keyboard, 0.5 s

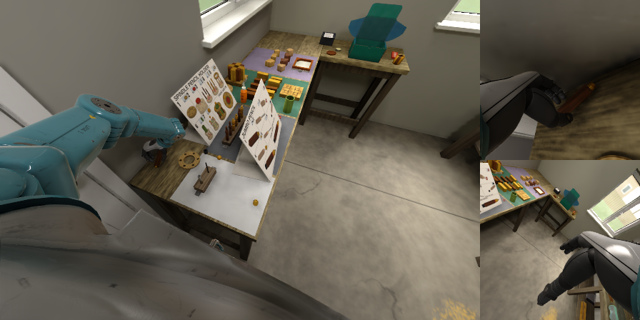R 524 154 71, 0 100 0, 42 0 91, 96, tips 15 -12 123, 21 106 124, 4 106 125. L -378 634 484, -14 99 -7, 99 14 2, 32, tips 15 -24 124, 24 -71 125, 6 -70 125. Base. Head 25 53. Camera 668, 0 80 60, 100 0 0

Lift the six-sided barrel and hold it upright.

L> d1 f5 x17 thumb 0 -7 0 index 0 7 0 middle 0 8 0
